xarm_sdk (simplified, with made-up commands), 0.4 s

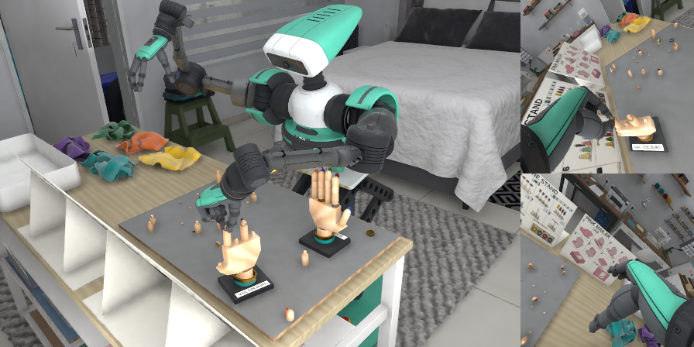R 459 -302 1193, 0 -1 -100, 100 0 0, 96, tips 15 -12 123, 21 106 124, 4 106 125, -13 107 122, -28 104 102. L 636 212 993, -7 -7 -99, -11 99 -7, 0, tips 16 -39 124, 16 -56 125, 7 -45 63, -10 -43 56, -22 -42 51. Base. Camera 1127 874 1512, -60 -67 -44, -72 69 -6
right.set_servo_cartesian([458.9, -302.3, 1192.7, 179.9, 0.4, 89.9])
right.set_gripper_position(850)
right.move_thumb(14.9, -12.0, 123.1)
right.move_index(21.1, 105.6, 124.2)
right.move_middle(3.9, 106.3, 125.3)
right.move_ring(-12.5, 106.7, 121.6)
right.move_little(-28.2, 104.4, 102.2)
left.set_servo_cartesian([636.2, 212.2, 993.0, -176.2, -4.6, -174.1])
left.set_gripper_position(0)
left.move_thumb(15.7, -38.9, 123.9)
left.move_index(16.3, -56.1, 124.8)
left.move_middle(6.8, -44.6, 62.9)
left.move_ring(-10.3, -43.1, 56.0)
left.move_little(-21.9, -41.6, 50.9)
base.move(0.0, 0.0, 0.0)

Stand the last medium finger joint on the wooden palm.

right.set_servo_cartesian([461.4, -301.7, 1192.4, 180.0, 0.4, 89.9])
left.set_servo_cartesian([637.5, 213.9, 992.0, -176.5, -5.0, -174.0])
left.move_thumb(16.9, -50.1, 120.4)
left.move_index(17.5, -44.3, 120.4)
left.move_middle(6.8, -44.6, 62.7)
left.move_ring(-10.7, -42.7, 55.5)
left.move_little(-21.1, -40.7, 51.7)
